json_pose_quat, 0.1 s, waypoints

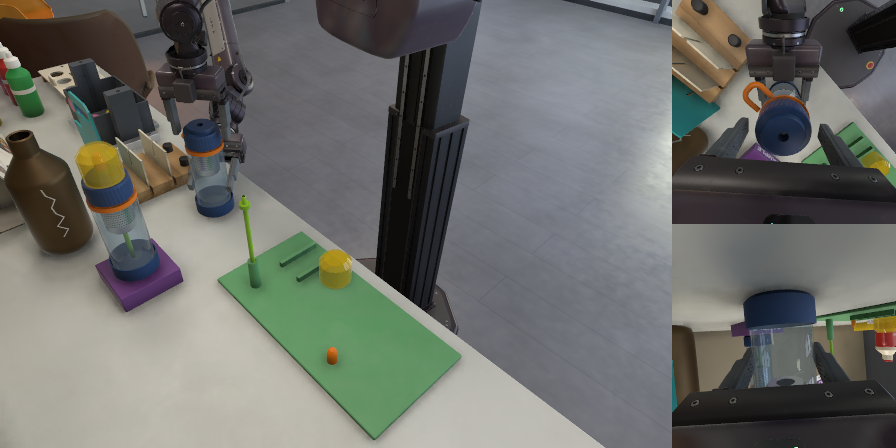R 407 -97 866, 58 74 -34, -78 62 0, 70. L 403 -100 991, -1 -1 -100, -73 68 0, 89. Base. Camera 668 718 1454, -44 -62 -65, -82 58 1
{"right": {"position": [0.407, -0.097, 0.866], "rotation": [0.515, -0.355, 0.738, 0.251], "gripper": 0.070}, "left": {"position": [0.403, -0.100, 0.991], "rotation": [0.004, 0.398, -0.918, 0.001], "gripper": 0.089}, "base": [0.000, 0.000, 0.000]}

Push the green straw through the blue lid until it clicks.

{"right": {"position": [0.407, -0.097, 0.865], "rotation": [0.515, -0.361, 0.735, 0.252], "gripper": 0.060}, "left": {"position": [0.407, -0.071, 1.033], "rotation": [0.004, 0.480, -0.878, 0.001], "gripper": 0.049}}
